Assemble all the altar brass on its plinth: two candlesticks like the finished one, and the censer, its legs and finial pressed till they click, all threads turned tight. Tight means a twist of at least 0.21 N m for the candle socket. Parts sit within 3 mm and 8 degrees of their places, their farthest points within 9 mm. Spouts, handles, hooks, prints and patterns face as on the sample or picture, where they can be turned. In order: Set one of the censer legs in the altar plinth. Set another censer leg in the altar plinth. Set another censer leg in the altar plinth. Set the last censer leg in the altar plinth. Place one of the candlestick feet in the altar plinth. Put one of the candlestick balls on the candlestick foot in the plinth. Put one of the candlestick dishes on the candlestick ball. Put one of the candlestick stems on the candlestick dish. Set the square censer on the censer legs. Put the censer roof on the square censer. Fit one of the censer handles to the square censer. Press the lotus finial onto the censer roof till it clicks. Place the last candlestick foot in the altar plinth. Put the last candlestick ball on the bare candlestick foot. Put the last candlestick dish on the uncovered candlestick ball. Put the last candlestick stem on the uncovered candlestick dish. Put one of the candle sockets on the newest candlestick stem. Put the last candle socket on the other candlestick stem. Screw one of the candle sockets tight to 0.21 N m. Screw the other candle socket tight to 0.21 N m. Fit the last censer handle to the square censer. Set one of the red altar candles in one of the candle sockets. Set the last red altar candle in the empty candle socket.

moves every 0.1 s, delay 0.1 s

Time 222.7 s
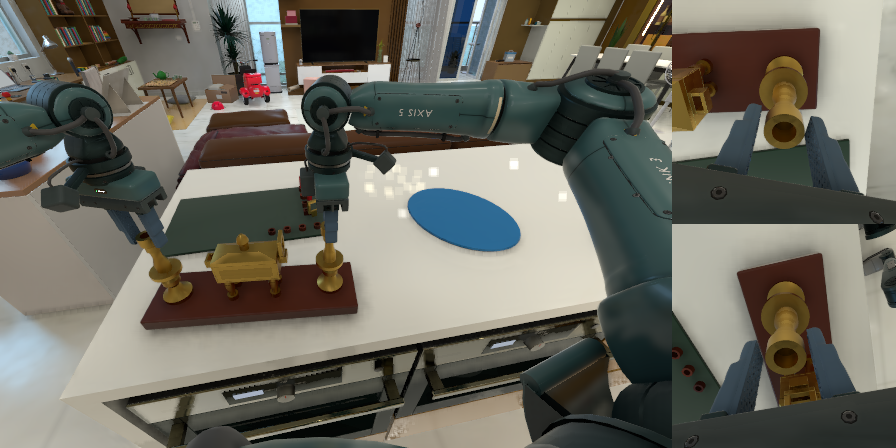C538 R498578341499600500510500400039e571524325 L419577335500600501402500518038e391531265 E478538

R500500500500476500500 L500501500500477500500
R500500500500456500500e500501500 L500501500500456500500
R500500500500446499500 L500500500500446500500e500494498
R500500500500443499500 L500500500500443500500
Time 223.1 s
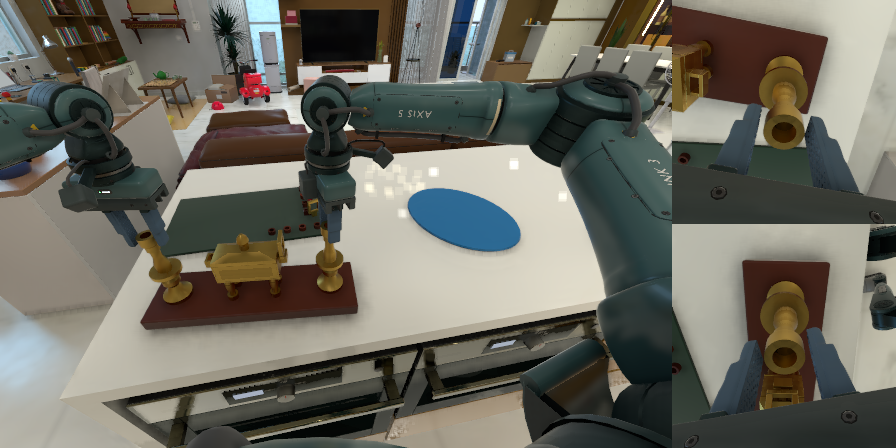C538 R498578341499600500550500413039e571524326 L419577335500600500403500476038e391530265 E478538

R500500500500443500500 L500499500500443500500
R500500500499443500500 L500500500500443500500
R500499500500443499500 L500500500501444500500
R500500500500442499500 L500500500501443500500
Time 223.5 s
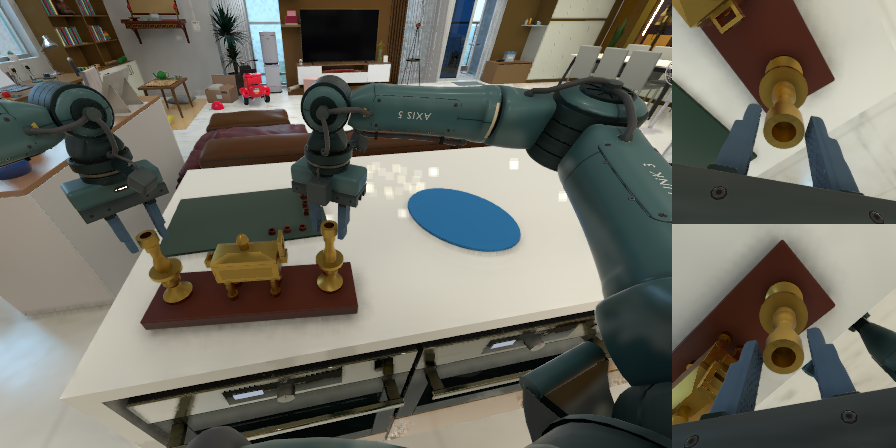C538 R498578341500600499598500478039e571527326 L419577335500600500452500413038e391529265 E478538

R499500500500443500500 L500500500500443500500
R500501500500444500500 L500500500500443500500
R500500500500443500500e500501500 L500500500500443500500e501494500
R500500500500443499500 L500500500500444500500
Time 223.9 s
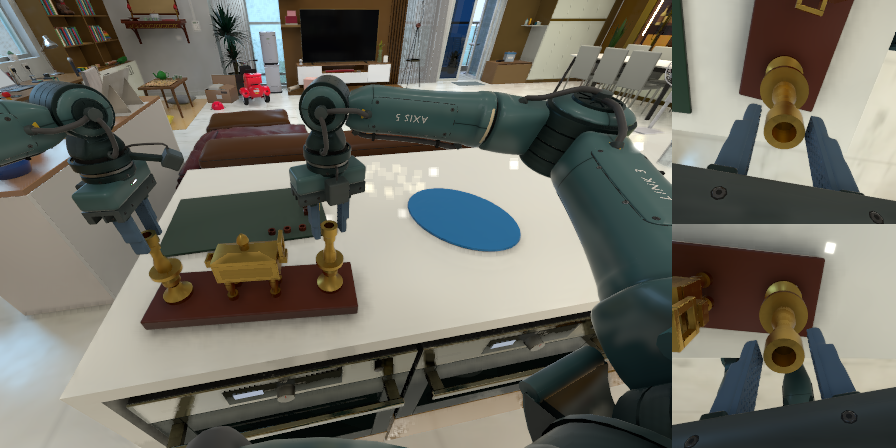C538 R498578341500600499575500566039e571529327 L419577335499600500541500409038e391528265 E478538

R500500500500443499500 L500500500500443500500
R500500500500443500500 L500500500501443500500
R500500500500444500500 L500500500501443500500
R500500500500443499500 L500500500500443500500
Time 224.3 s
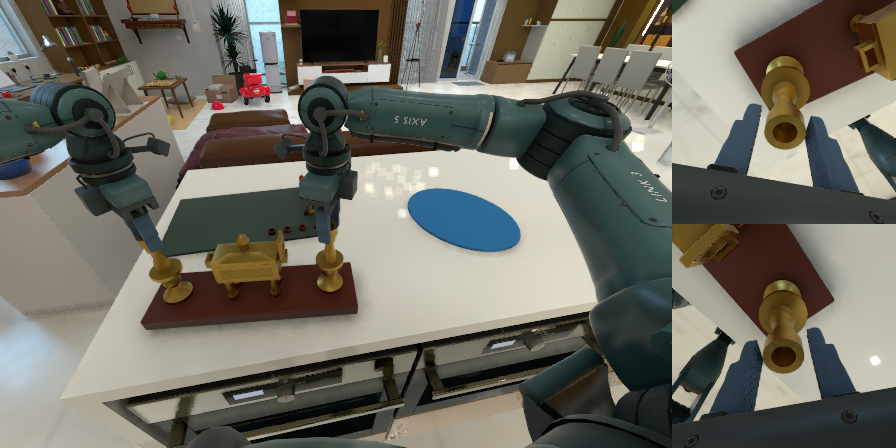C538 R498578341500600500513500599039e570531327 L419577335500600500591500459038e392527265 E478538

R500500500500443499500 L500500500500444500500e502494500
R500500500500443500500e500501500 L500500500500443500500
R500500500499443500500 L501500500500443500500
R500500500500443499500 L501500500500443500500
